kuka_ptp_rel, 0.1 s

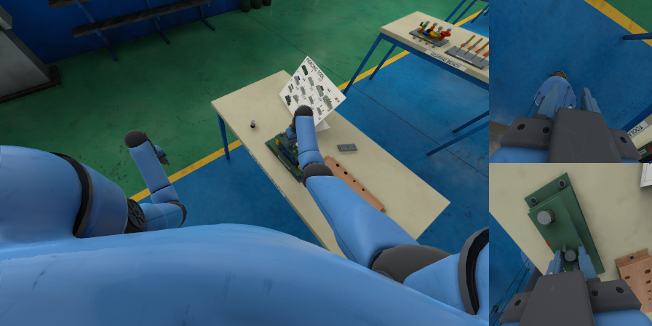R joints -5 40 50 0 -90 -23, 658 -159 118, 0 1 -100, 47 -88 0, 31. L joints 40 10 102 0 -112 19, 394 478 144, 0 0 -100, 85 -52 0, 44. Torso joints 828. Base. Camera 95 11 875, 46 8 -88, 16 -99 0

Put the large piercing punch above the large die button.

R: PTP_REL {A1 -0.01, A2 0.13, A3 -0.30, A4 -0.01, A5 0.14, A6 0.01}
R: GRIP(35.7)
L: PTP_REL {A1 -0.03, A2 0.06, A3 -0.13, A4 -0.01, A5 0.05, A6 0.02}
